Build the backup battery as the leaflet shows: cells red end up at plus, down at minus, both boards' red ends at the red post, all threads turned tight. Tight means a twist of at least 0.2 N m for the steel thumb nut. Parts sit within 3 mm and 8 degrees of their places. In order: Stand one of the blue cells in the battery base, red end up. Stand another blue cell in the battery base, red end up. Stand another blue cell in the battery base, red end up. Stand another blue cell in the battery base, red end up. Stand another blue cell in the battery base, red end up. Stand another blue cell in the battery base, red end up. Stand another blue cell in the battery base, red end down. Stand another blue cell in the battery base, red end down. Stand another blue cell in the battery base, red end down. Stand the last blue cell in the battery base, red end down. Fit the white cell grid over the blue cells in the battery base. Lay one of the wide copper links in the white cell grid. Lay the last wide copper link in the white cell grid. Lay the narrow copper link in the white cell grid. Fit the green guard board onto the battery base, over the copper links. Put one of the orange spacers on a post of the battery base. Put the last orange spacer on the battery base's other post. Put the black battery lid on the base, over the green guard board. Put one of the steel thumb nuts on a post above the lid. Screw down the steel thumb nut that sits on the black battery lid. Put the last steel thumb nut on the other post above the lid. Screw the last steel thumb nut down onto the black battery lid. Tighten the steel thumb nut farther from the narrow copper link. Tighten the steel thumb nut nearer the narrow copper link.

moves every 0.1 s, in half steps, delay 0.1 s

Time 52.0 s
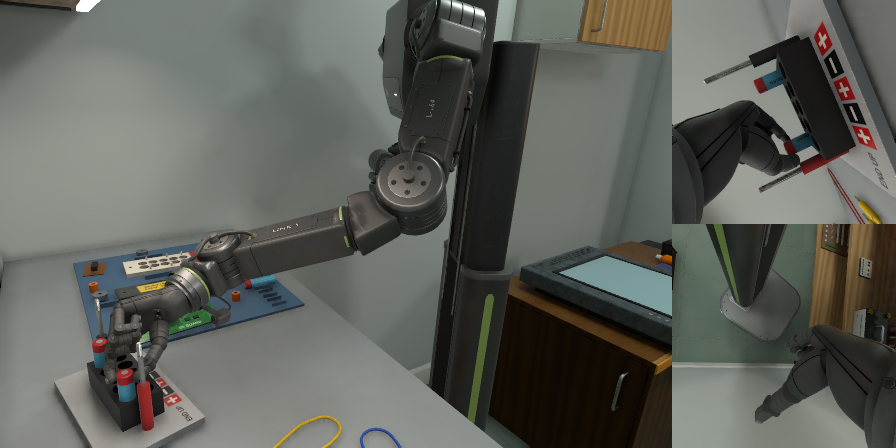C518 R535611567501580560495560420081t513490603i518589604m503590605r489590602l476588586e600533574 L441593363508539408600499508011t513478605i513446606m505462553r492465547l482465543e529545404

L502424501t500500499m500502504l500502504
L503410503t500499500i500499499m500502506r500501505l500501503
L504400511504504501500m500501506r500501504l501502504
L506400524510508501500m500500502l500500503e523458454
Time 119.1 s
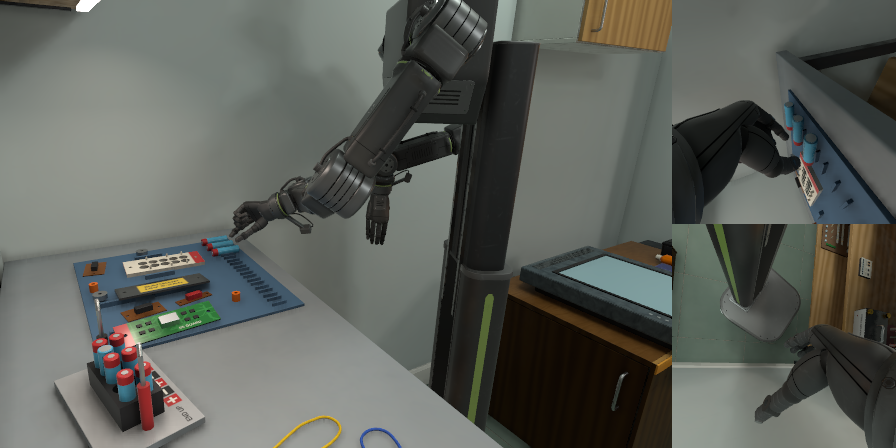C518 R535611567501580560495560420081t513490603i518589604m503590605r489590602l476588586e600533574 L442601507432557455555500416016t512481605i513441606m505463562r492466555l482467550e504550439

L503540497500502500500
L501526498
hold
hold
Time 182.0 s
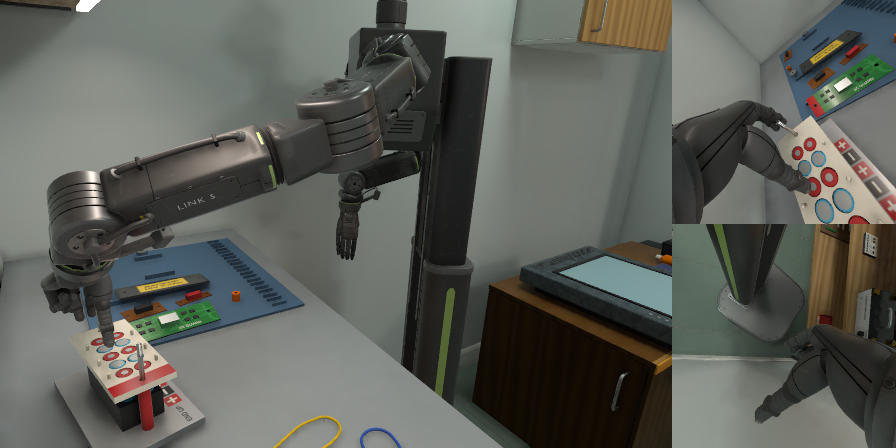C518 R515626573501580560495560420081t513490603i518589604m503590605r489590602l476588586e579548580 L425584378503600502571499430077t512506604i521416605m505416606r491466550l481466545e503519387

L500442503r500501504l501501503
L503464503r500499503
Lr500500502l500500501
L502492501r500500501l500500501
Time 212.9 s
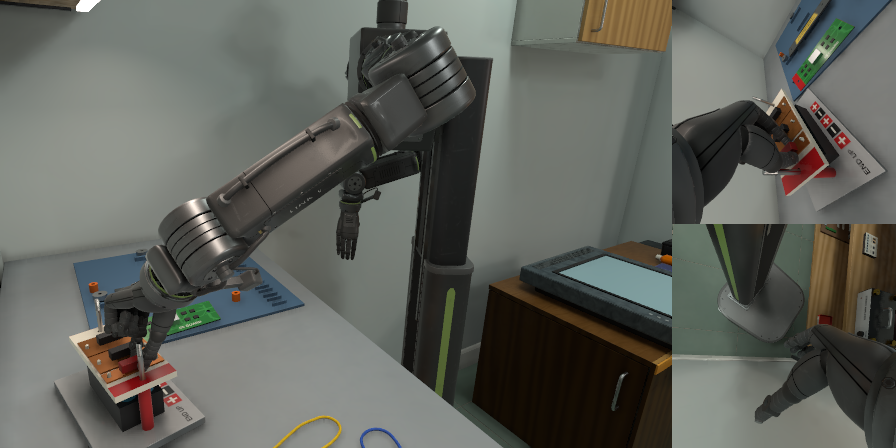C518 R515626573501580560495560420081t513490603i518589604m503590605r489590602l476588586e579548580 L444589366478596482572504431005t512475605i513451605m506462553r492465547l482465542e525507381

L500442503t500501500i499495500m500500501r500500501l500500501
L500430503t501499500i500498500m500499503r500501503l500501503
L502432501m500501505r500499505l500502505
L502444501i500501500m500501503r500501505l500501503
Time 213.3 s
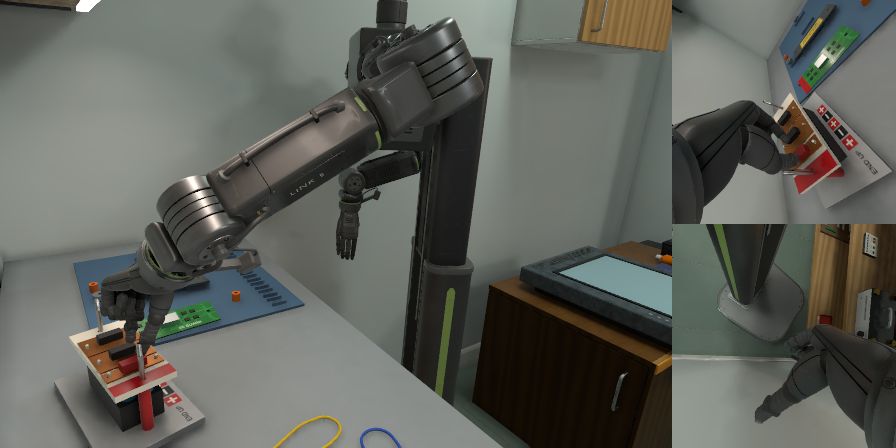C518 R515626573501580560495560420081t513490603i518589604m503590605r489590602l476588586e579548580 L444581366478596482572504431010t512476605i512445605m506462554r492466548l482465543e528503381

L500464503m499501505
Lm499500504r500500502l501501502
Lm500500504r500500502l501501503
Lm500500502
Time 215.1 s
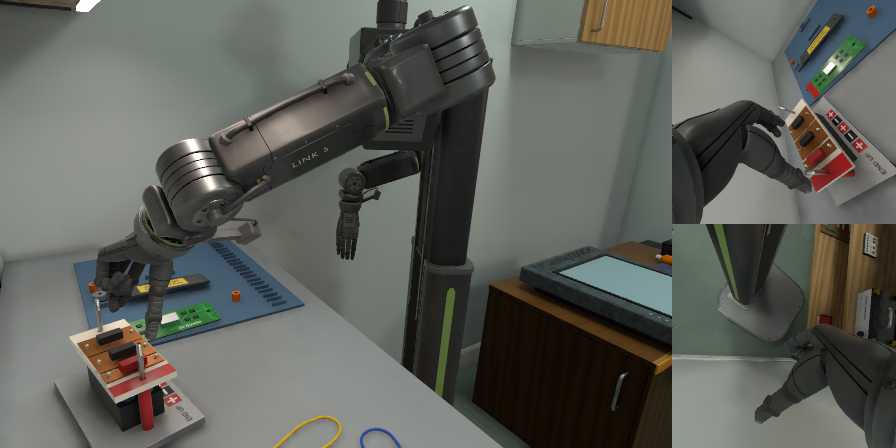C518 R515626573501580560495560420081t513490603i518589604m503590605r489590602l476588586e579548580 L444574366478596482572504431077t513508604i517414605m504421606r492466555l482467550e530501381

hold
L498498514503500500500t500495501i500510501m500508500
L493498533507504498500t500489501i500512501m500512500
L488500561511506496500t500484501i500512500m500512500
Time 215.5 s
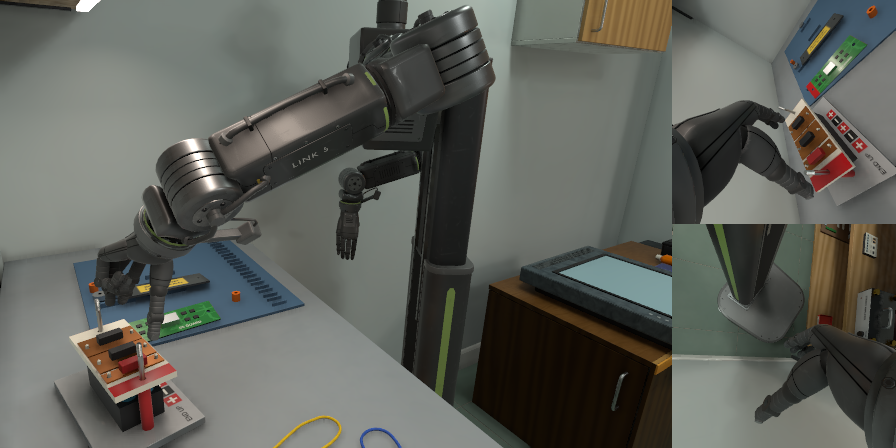C518 R515626573501580560495560420081t513490603i518589604m503590605r489590602l476588586e579548580 L444574366478596483572504431080t513510603i520413605m505412605r492466555l482467550e530501381

L481502589515510495500t500487500i500511500m500512500
L477504610518512494500t500488500i500512500m500512500
L474508620521514494500t500487500i500513500m500512500
L473516624524514494500t500497500i500501500m500502500
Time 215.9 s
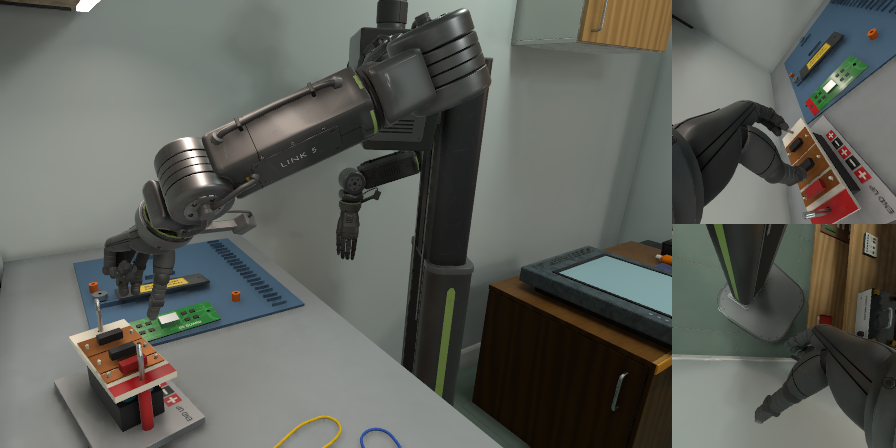C518 R515626573501580560495560420081t513490603i518589604m503590605r489590602l476588586e579548580 L441575378480597490569507428051t513493604i520429605m505429605r492466555l482467550e529502381

L473526624522514493500t500493500i500501500m500502500r500500499l500500499
L474538620522512493500t499500500i500502500m500502500r500501500l500499500
L476552614519512493500t500496500i500505500m500505500l500500501
L478566605519510493500t500496500i500505500m500505500r500500501l500500501
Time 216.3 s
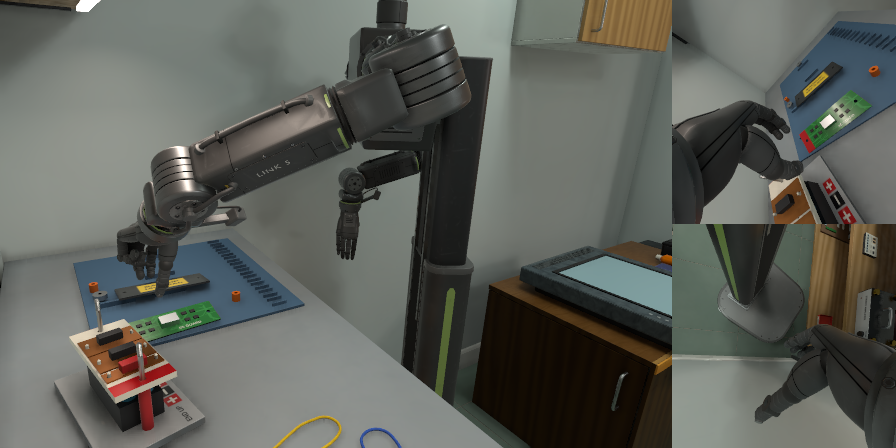C518 R515626573501580560495560420081t513490603i518589604m503590605r489590602l476588586e579548580 L437578398483598504564514425039t513486605i520434605m505434605r492466555l482467549e523506381

L482576595516510493500i500501500m500501500e444550513
L485578576512508495500t500492499i500503500m500503499r500499499l500500498e447550515
L489570553508504497500t500499500i500501500m500501500r499500500l501500500e456540515
L495554533t500496499i500504499m500504499r500500499l500500499
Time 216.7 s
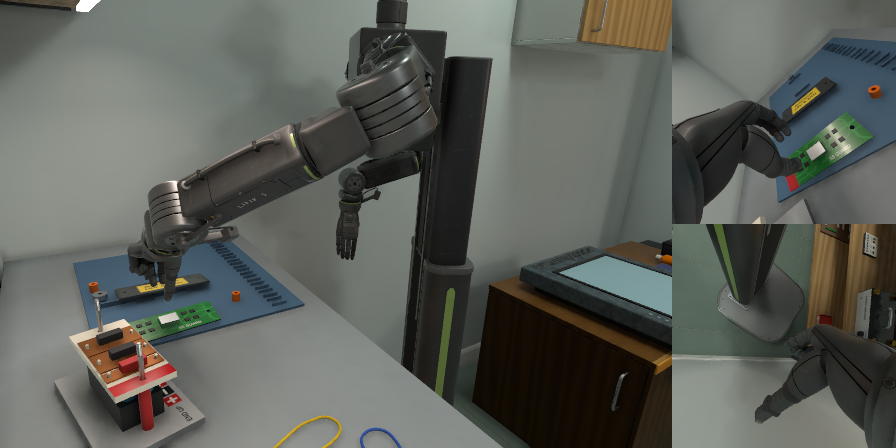C518 R515626573501580560495560420081t513490603i518589604m503590605r489590602l476588586e579548580 L434590414488598514561519423030t513481604i520438605m505438605r492466556l482467550e515515383

L498532517503500500500t500503500i501500500m500500501r500500501l500500501
hold
Li500499501
hold
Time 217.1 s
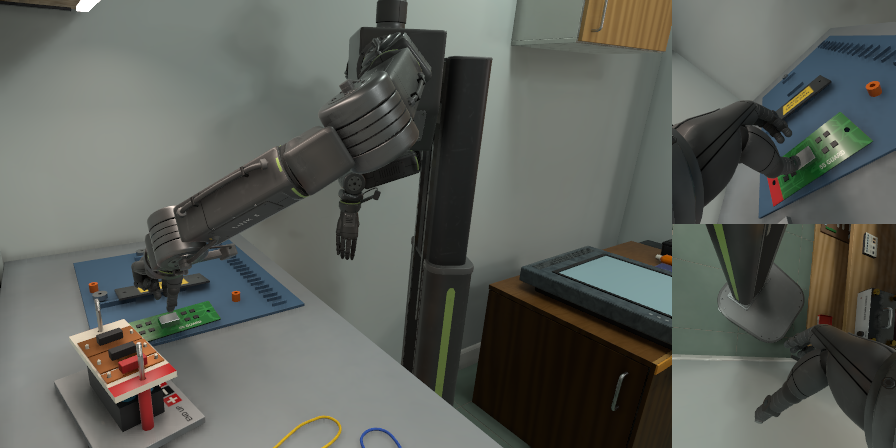C518 R515626573501580560495560420081t513490603i518589604m503590605r489590602l476588586e579548580 L433597418488598517560520423028t513481604i520440605m505440605r492466556l482467550e511519385

hold
L502516501
L503532503
L503544503500502500500
L502544501
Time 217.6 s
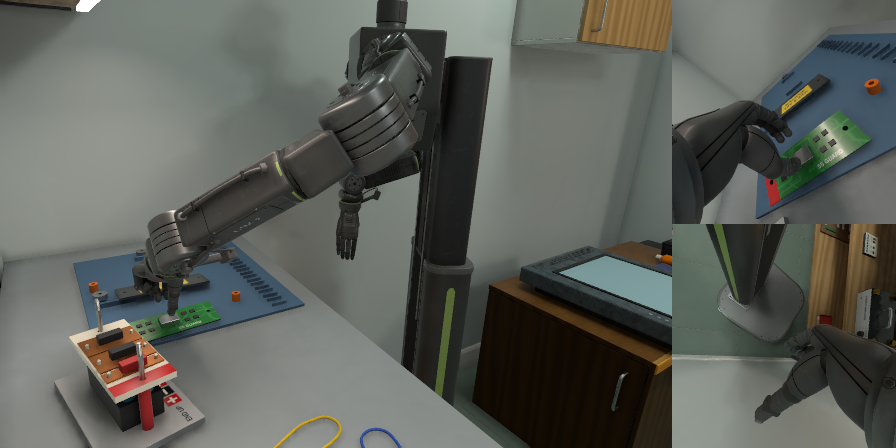C518 R515626573501580560495560420081t513490603i518589604m503590605r489590602l476588586e579548580 L433599418488598517560521423030t513482604i520440606m505440606r492466556l482467550e510520385

L502532501
hold
hold
hold
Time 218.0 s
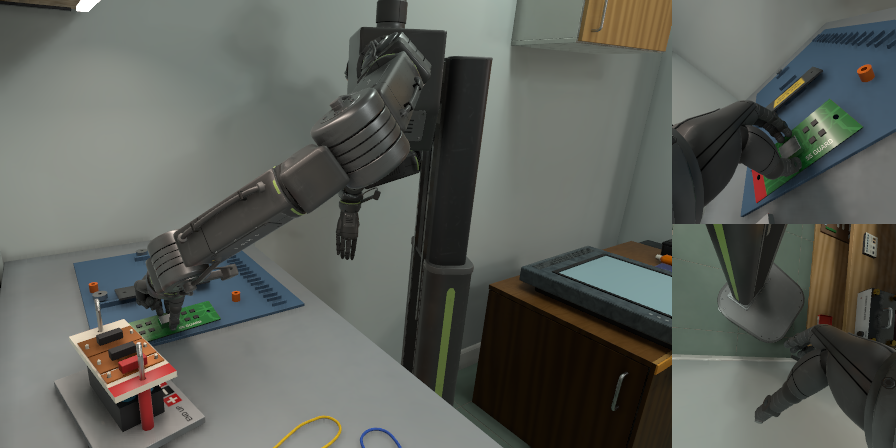C518 R515626573501580560495560420081t513490603i518589604m503590605r489590602l476588586e579548580 L433605418489598517559521422030t513482604i520440606m505440606r492466556l482467550e509523386

hold
L500500503t500496500i500507499m500506499
hold
Lt500496501i500506500m500506500
Lt500496500i500505500m500505500
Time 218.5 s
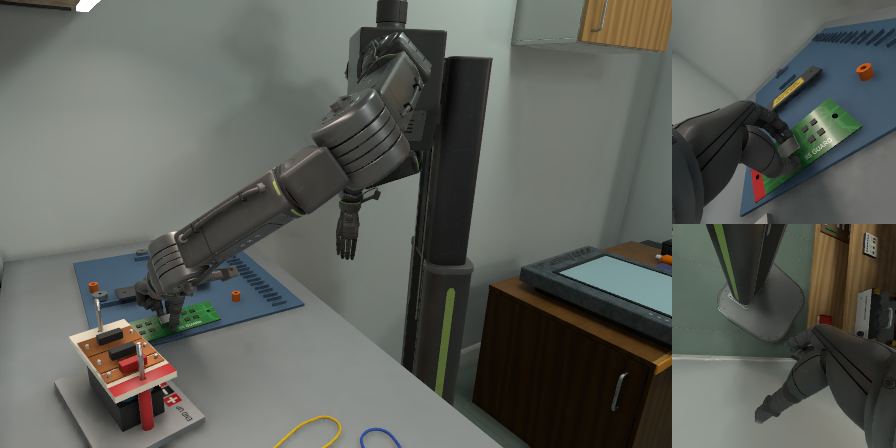C518 R515626573501580560495560420081t513490603i518589604m503590605r489590602l476588586e579548580 L433605418488598517559521422023t513480604i520445605m505444605r492466556l482467550e509524386

Lt500496500i500504500m500504500
Lt500495500i500501500m500505500
Lt500496499i500502499m500501499r500500499
L502496501t501491497i499505498m500503498r500500498l500500498
L502476501t501485496i499508498m500506497r500500497l501500498
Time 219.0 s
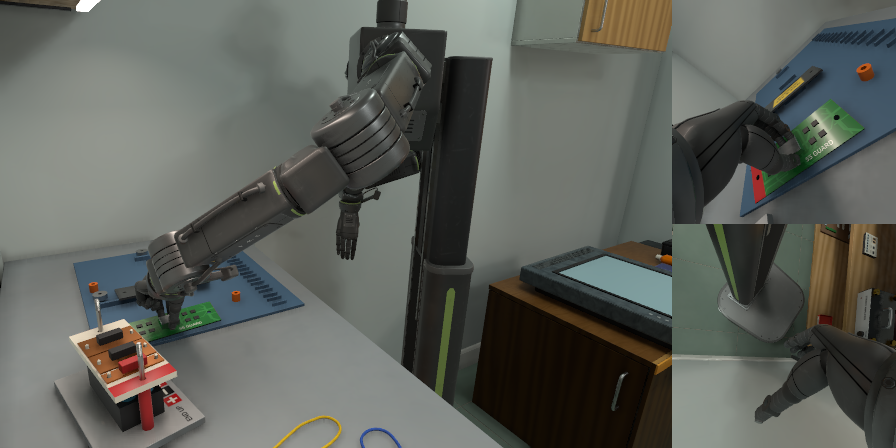C518 R515626573501580560495560420081t513490603i518589604m503590605r489590602l476588586e579548580 L433605418488598517559521422017t513478605i520447606m505448606r492466556l482467550e509524386

L500448503t501485495i499508498m500507497
L500422500500498500500r500500498l501499498
L501406498500496500500m500507497r500500498
L502402489500484500500t501485496i498508497r500500498l500500498
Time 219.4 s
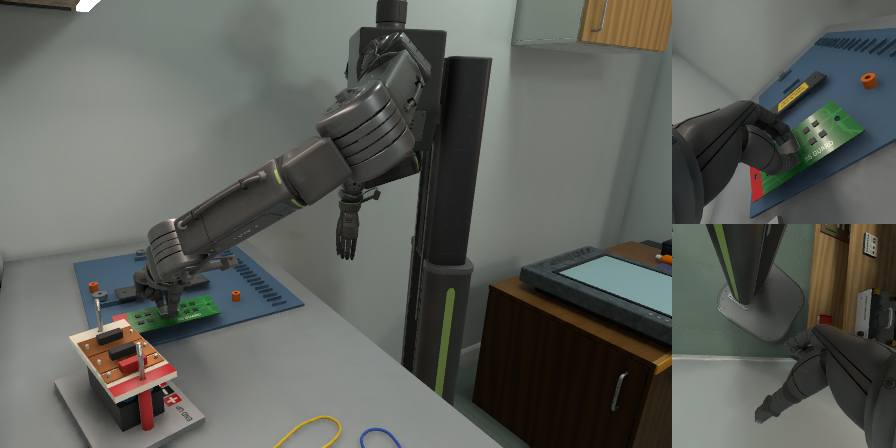C518 R515626573501580560495560420081t513490603i518589604m503590605r489590602l476588586e579548580 L433599418488598517560520422015t513476604i520448605m505448605r492466553l483467548e511520385

L501406477498472499500r500500498l500500498
L502422467497462497500
L503436460495456496500t502485496r500500498l500500498
L504448459497452495500
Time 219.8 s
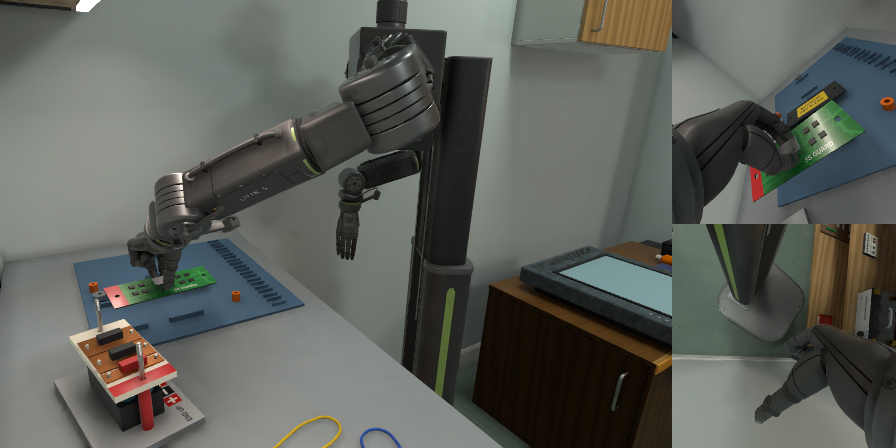C518 R515626573501580560495560420081t513490603i518589604m503590605r489590602l476588586e579548580 L433585414487598514569519430015t512476604i520449605m506448605r492466551l482467546e517511382

L502454457497450495500r500500498l500499498
L502456457497450495500
L502460457497450495500
L502464457498452496500r500499499l500499499
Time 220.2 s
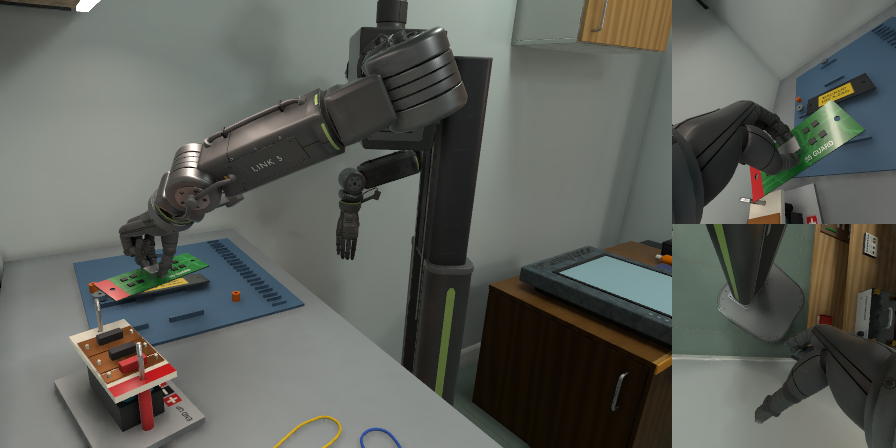C518 R515626573501580560495560420081t513490603i518589604m503590605r489590602l476588586e579548580 L433577407487599509586515451015t513476604i520449605m506448605r492466549l482466544e524506381

L501468459498450496500
L501474459498450496500
L500478457497450495500
L500482457497450495500r499499499
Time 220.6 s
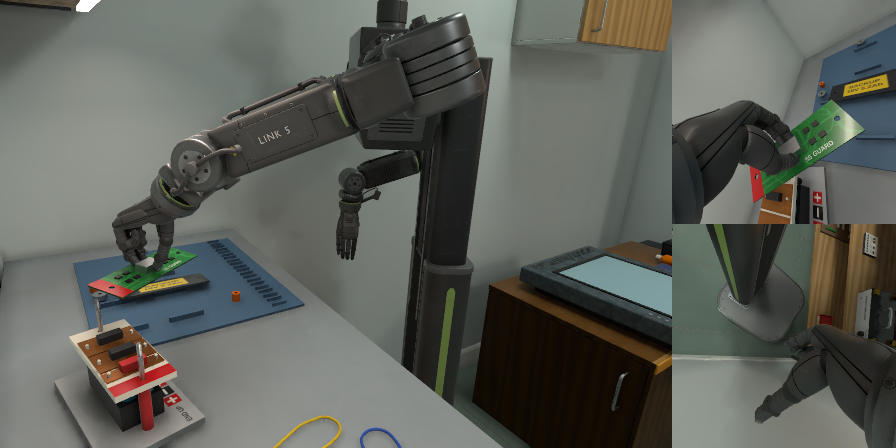C518 R515626573501580560495560420081t513490603i518589604m503590605r489590602l476588586e579548580 L434572400488599504596512476015t513476604i520449605m506448605r492465548l482465543e528502381

L501484456500450494500
L501488456500450494500
L502490454500450494500
L499494455500450494500
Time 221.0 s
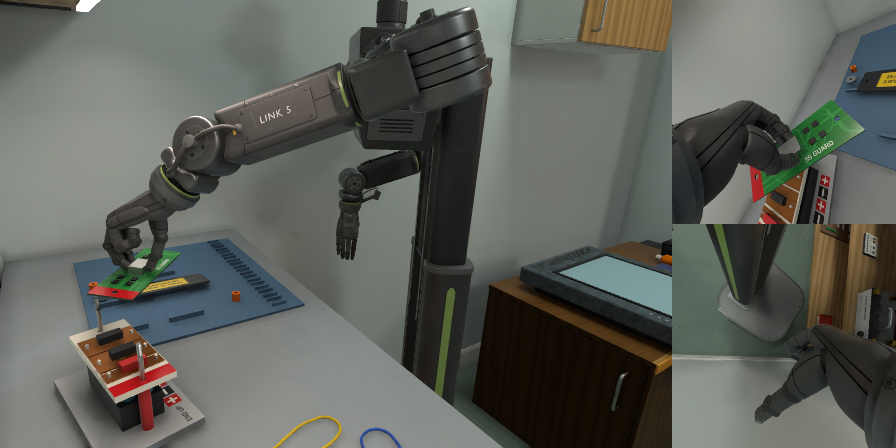C518 R515626573501580560495560420081t513490603i518589604m503590605r489590602l476588586e579548580 L434570392491600501600509503015t513476604i520449605m506448605r491464547l482465543e530501381

L501496456500450494500
L501498456500450494500
L501498456500450494500
L501498456500450494500
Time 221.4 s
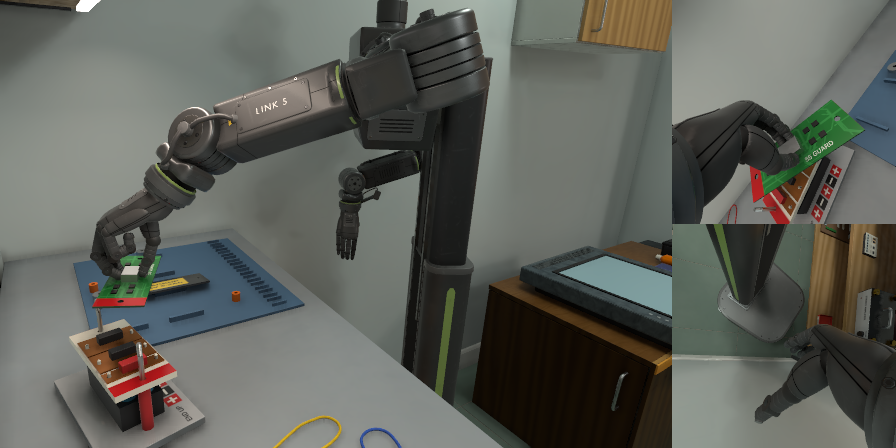C518 R515626573501580560495560420081t513490603i518589604m503590605r489590602l476588586e579548580 L434569385495600499595505530015t513476604i520449605m506448605r491464547l482465543e529501381

L501498456502450494500
L501502456502450494500
L502510457502452494500
L501524464501462496500
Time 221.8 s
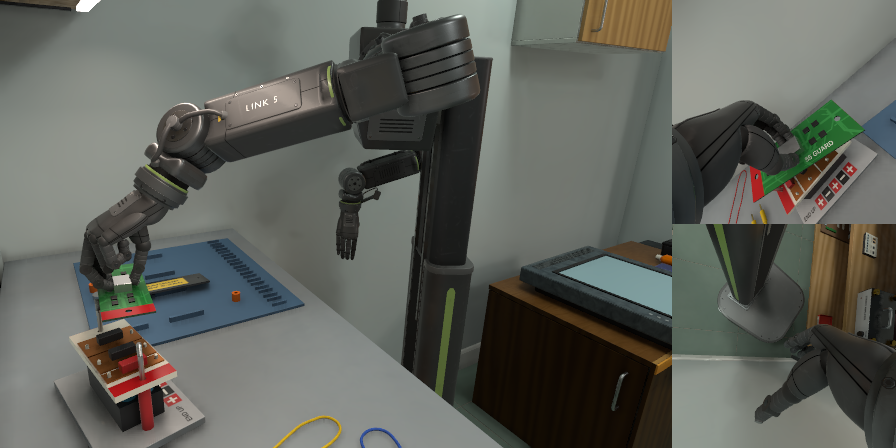C518 R515626573501580560495560420081t513490603i518589604m503590605r489590602l476588586e579548580 L435569377498600499583502555015t513476604i520449605m506448605r491464547l482465543e527503381

L501536474500472497500
L500532487
L501520496500492500500
hold
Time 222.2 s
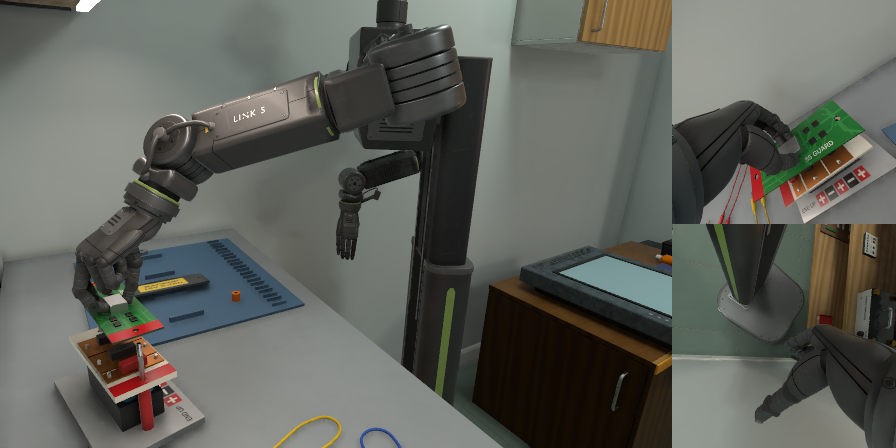C518 R515626573501580560495560420081t513490603i518589604m503590605r489590602l476588586e579548580 L435574372500600500572500569015t513476604i520449605m506448605r491464547l482465543e523505381

L502500501500498500500
hold
Lt503485495i499507498r500499500
hold
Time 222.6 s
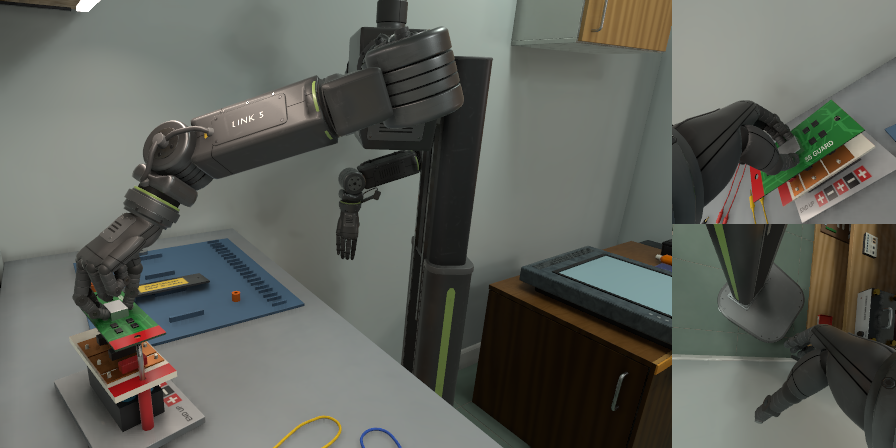C518 R515626573501580560495560420081t513490603i518589604m503590605r489590602l476588586e579548580 L435575372500600500571500570015t513476604i520449605m506448605r491464547l482465543e523506381

hold
L499500502503496503500
L499502502
L500502500503496503500
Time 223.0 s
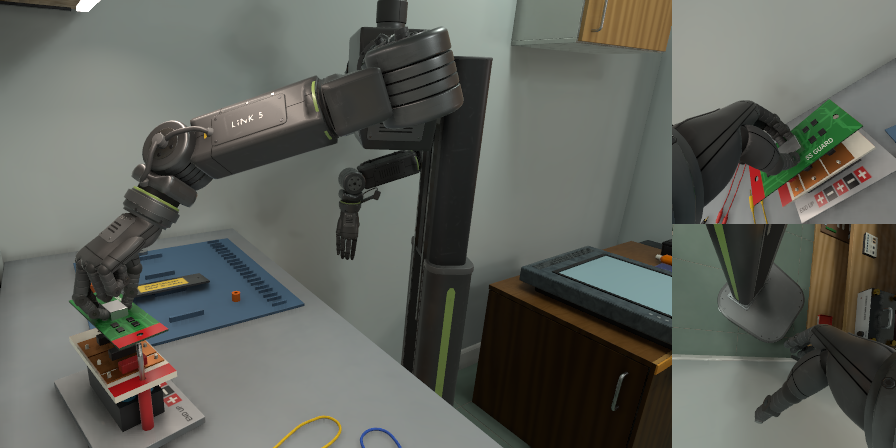C518 R515626573501580560495560420081t513490603i518589604m503590605r489590602l476588586e579548580 L435575372500600501570500571015t514476604i520448606m506448605r491464547l482465543e523506381

L502504501
L502506501
L500508503
L499506502
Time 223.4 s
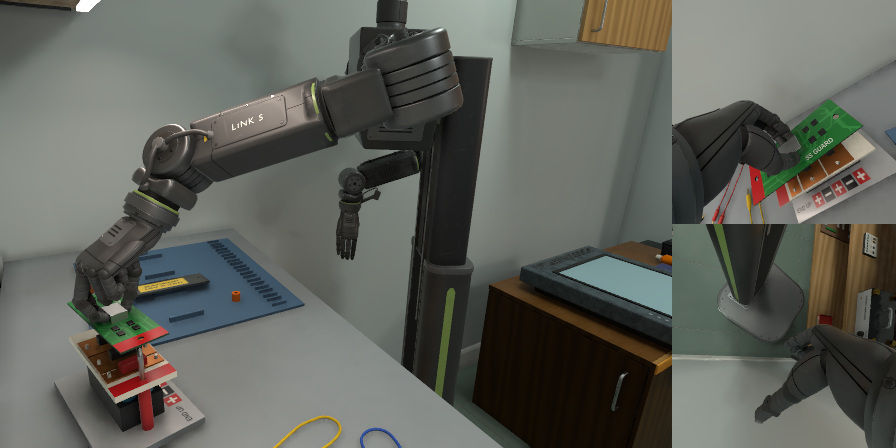C518 R515626573501580560495560420081t513490603i518589604m503590605r489590602l476588586e579548580 L435576371499600502569499572015t514476604i520448606m506448605r491464547l482465543e523506381

Lt500486496m499507498
L500506503
L502508504
L500510503
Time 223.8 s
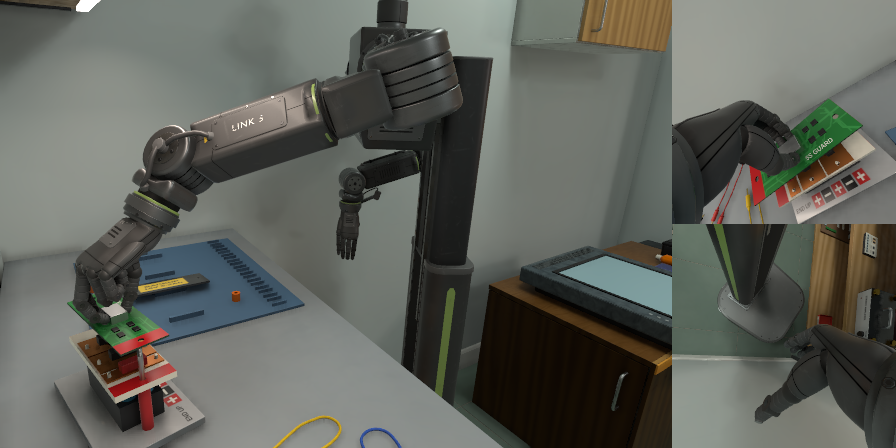C518 R515626573501580560495560420081t513490603i518589604m503590605r489590602l476588586e579548580 L435576372499600502569500572015t514476604i520448606m505448605r491464547l482465543e522506381

L500512503
hold
hold
hold
L502502501
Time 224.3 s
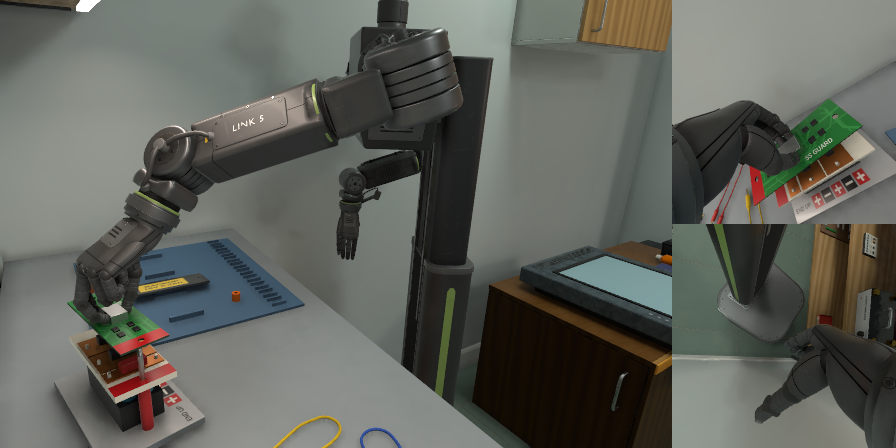C518 R515626573501580560495560420081t513490603i518589604m503590605r489590602l476588586e579548580 L435576372498600502569500572015t514476604i520448606m505448605r491464547l482465543e522506381

L502494501
L502492501
hold
hold
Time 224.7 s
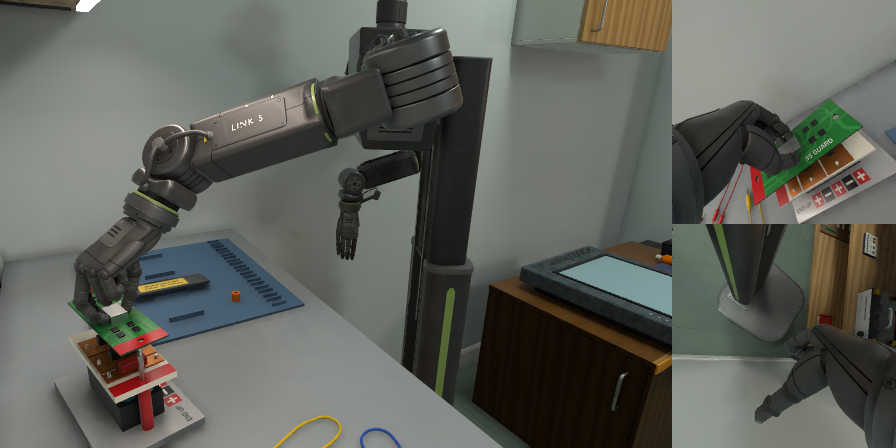C518 R515626572501580560495560420081t513490603i518589604m503590605r489590602l476588586e579548580 L435576371499600502569499572015t513476604i520448606m505448605r491464547l482465543e523506381

hold
hold
hold
L499500502497504500500
L500500503496508502500
